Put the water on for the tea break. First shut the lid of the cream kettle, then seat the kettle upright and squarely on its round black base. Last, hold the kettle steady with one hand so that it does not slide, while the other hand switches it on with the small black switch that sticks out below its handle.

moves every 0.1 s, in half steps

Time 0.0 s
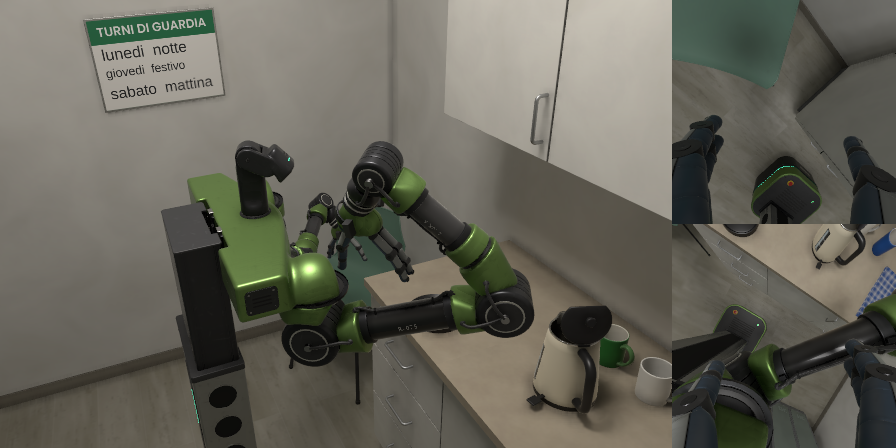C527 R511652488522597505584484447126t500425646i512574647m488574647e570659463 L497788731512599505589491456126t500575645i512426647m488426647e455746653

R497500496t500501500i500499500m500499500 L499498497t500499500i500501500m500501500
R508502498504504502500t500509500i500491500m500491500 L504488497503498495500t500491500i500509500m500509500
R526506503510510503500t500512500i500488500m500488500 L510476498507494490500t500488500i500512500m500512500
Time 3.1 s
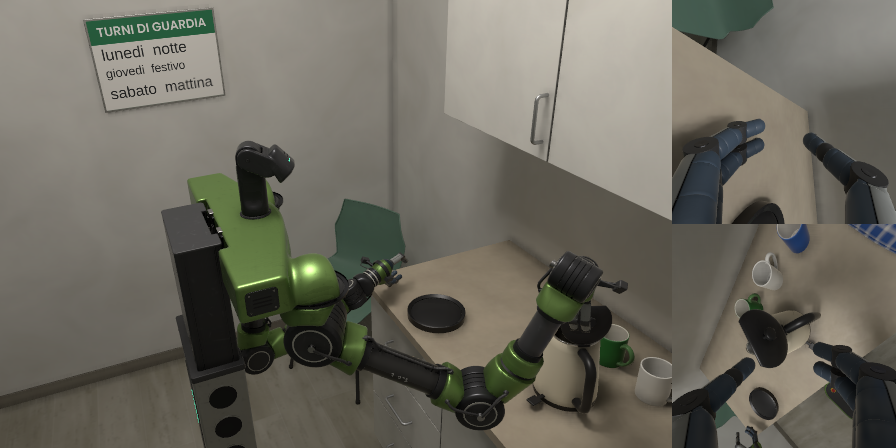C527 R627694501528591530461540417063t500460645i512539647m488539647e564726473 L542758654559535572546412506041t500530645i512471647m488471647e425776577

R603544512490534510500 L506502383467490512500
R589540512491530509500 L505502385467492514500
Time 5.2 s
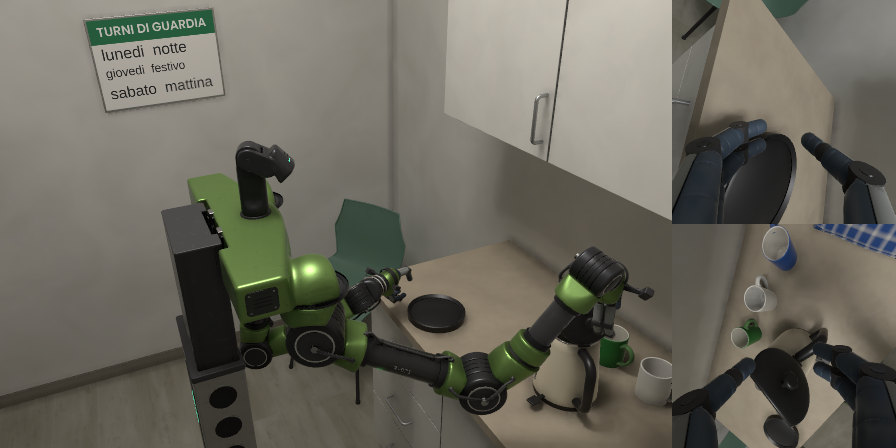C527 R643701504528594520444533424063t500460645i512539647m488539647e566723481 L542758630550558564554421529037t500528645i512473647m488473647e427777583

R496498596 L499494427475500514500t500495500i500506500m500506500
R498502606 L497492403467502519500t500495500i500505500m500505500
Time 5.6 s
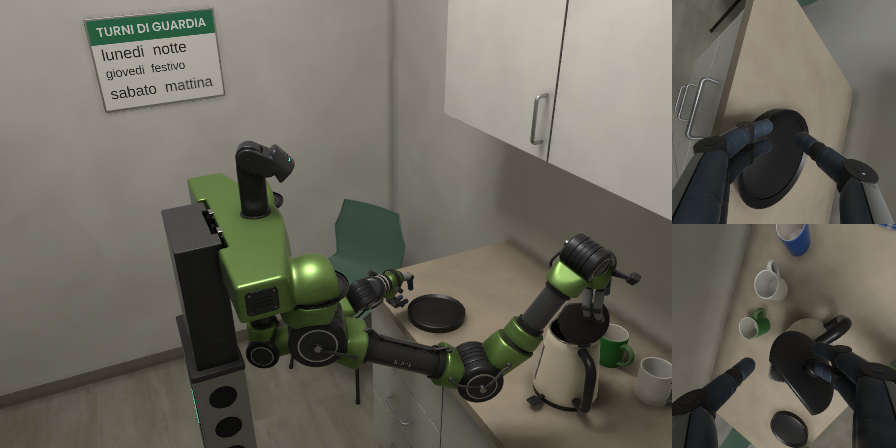C527 R643701520527594520444533424063t500460645i512539647m488540647e566723490 L542758616545571554560431540024t500521645i512480647m488480647e434777585

R497540598 L489488372457508529500t500495500i500505500m500505500
R496552584 L488488375456508531500t500495500i500506500m500506500
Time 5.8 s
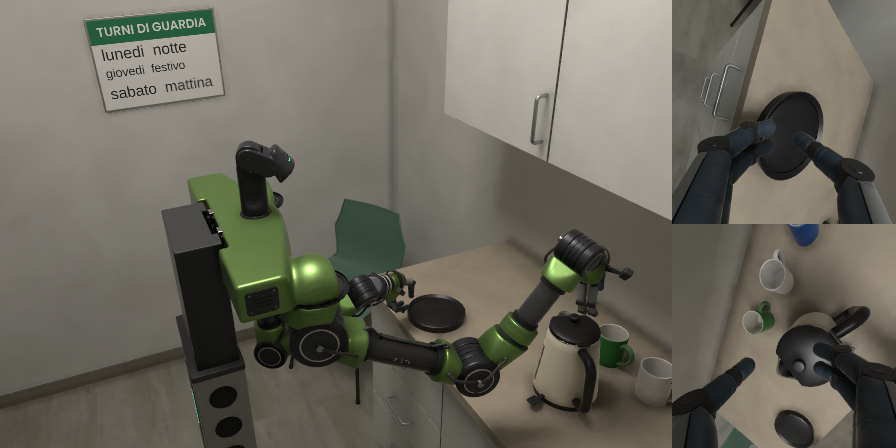C527 R644704528527594520444532424063t500460645i512539647m488540647e564724495 L542757606541579545566440546017t500518645i512483647m488483647e441777584

R495556568 L487490384458506532500t500495500i500506500m500506500
R497552548 L489492403464504528500t500495500i500506500m500506500
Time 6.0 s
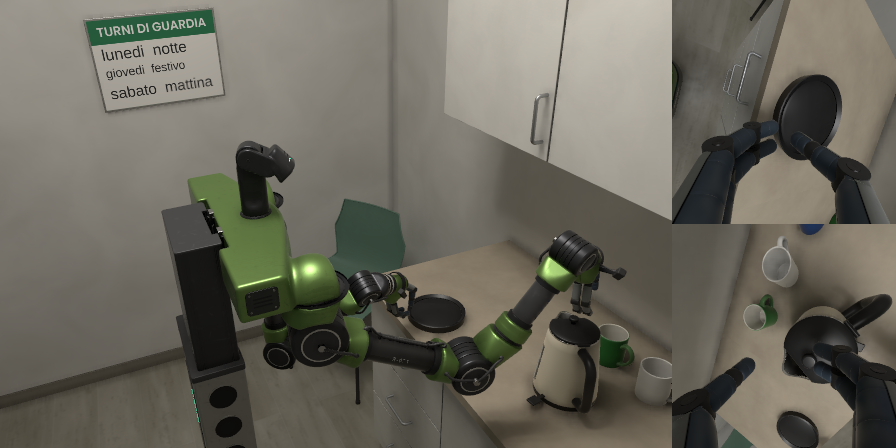C527 R643708534527594520444532424063t500460645i512539647m488540647e563727498 L541756596535587535571451550011t500515645i512486647m488486647e449777582

R498542533 L492494426472502523500t500495500i500506500m500506500
R497526519 L493496453482500517500t500495500i500506500m500506500
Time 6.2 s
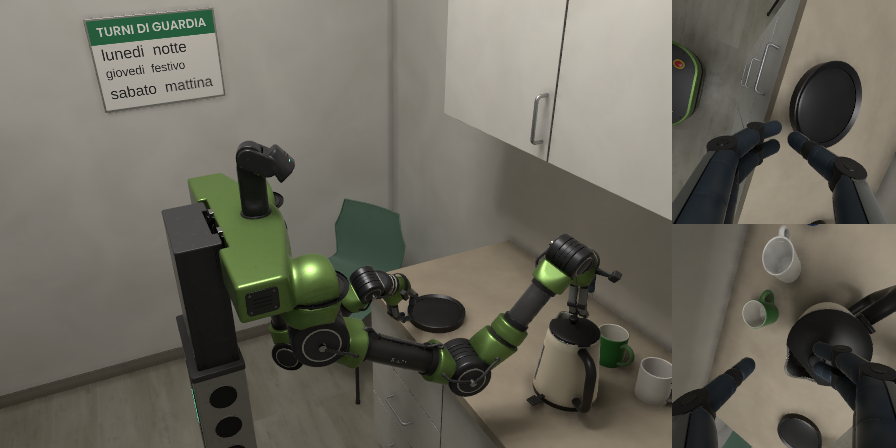C527 R644712537527594520444532424063t500460645i512539647m488540647e561729499 L540756590529592528574460554005t500512645i512490647m488490647e455776580

Lt500495500i500506500m500506500
R495504504 L496498491495500504500t500495500
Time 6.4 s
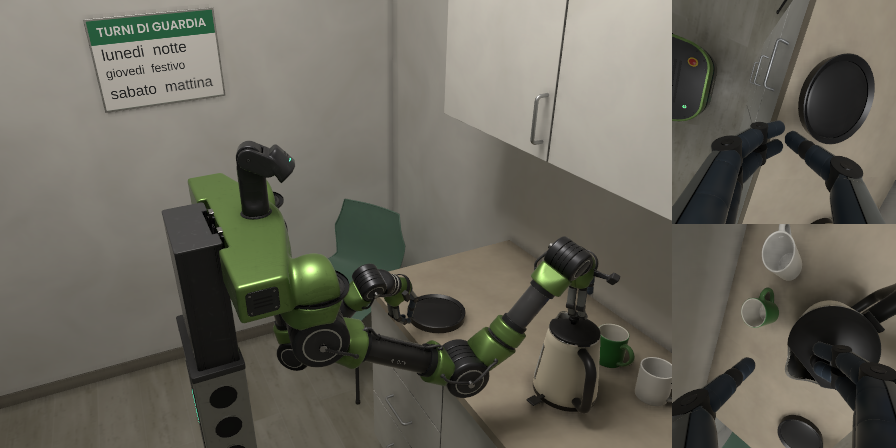C527 R643714538527594520444533424063t500460645i512539647m488540647e560730500 L540756587526594524576465555000t500509646i512493647m488493647e458775579

Lt500496498i500504498m500504498
Lt500489495i500509496m500509496
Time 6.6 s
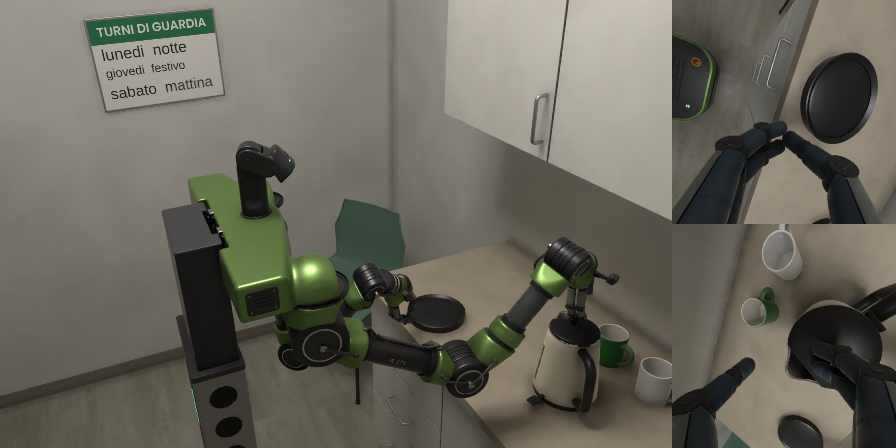C527 R643714538527594520444533424063t500460645i512539647m488540647e560730500 L540756586525594524576466555000t500507646i512495647m488495647e458775579

Lt500482490i500515492m500515492
Lt500481489i500516492m500516492
